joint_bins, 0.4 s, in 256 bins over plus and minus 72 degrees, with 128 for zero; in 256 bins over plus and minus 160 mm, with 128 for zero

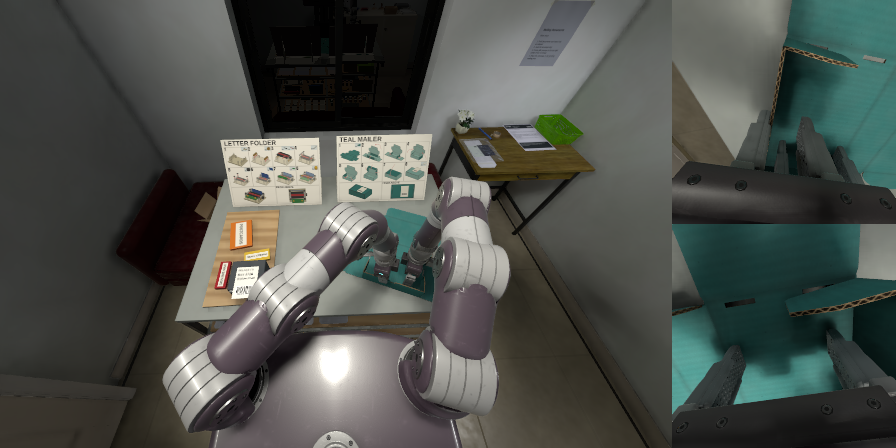R joints 17 58 22 91 0 9 -85, 416 -295 15, 0 0 -100, -93 37 0, 90. L joints -46 74 -9 84 15 25 -79, 390 -190 65, 0 -15 -99, 92 -38 6, 31. Torso joints 850. Base. Camera 13 -2 869, 61 -2 -79, -4 -100 0

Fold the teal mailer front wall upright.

128 128 128 128 128 128 128 247 128 130 128 125 130 133 127 49 128 128 128 128
